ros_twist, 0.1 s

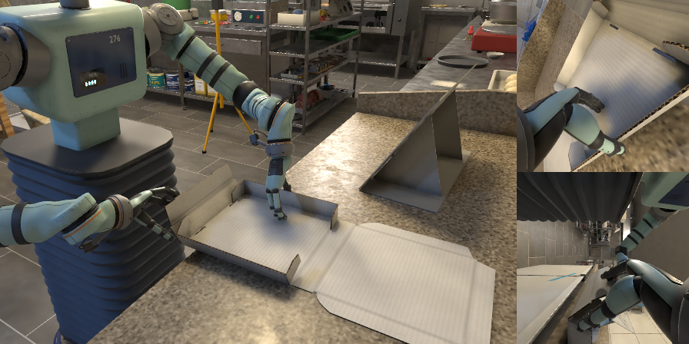R 356 -115 46, 54 55 -64, -44 83 35, 78, tips 13 -6 105, 18 81 107, 4 88 105. L 520 81 25, 21 29 -93, -20 95 25, 65, tips 12 1 105, 15 -77 105, 3 -77 105. Base. Camera 876 -640 516, -45 77 -45, 86 50 -1

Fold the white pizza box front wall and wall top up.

right_twist: {linear: {x: 0.057, y: 0.029, z: 0.017}, angular: {x: 0.11, y: 0.24, z: 0.03}}
right_gripper: {position: 0.076}
right_thumb: {thumb_x: 0.000, thumb_y: 0.000, thumb_z: 0.000}
right_index: {index_x: 0.000, index_y: 0.000, index_z: 0.000}
right_middle: {middle_x: -0.004, middle_y: -0.012, middle_z: -0.001}
left_twist: {linear: {x: 0.000, y: 0.000, z: 0.000}, angular: {x: 0.00, y: 0.00, z: 0.00}}
left_gripper: {position: 0.064}
left_thumb: {thumb_x: 0.000, thumb_y: 0.000, thumb_z: 0.000}
left_index: {index_x: 0.000, index_y: 0.000, index_z: 0.000}
left_middle: {middle_x: 0.000, middle_y: 0.000, middle_z: 0.000}
cmd_vel: {linear: {x: 0.000, y: 0.000}, angular: {z: 0.00}}
